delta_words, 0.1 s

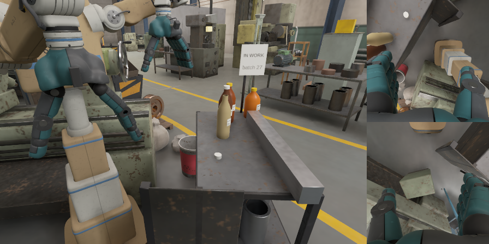R -214 201 384, 0 100 0, 85 0 52, 156, tips 0 -96 181, 43 93 184, 14 93 184, -14 93 184, -43 93 184. L -75 122 863, 0 100 0, -85 0 -52, 156, tips 0 97 180, 43 -93 183, 14 -93 183, -14 -93 183, -43 -93 183. Camera 539, -1 42 91, 100 2 0

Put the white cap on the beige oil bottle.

R left 1 Lt500499500i500501500m500501500r500501500l500501500
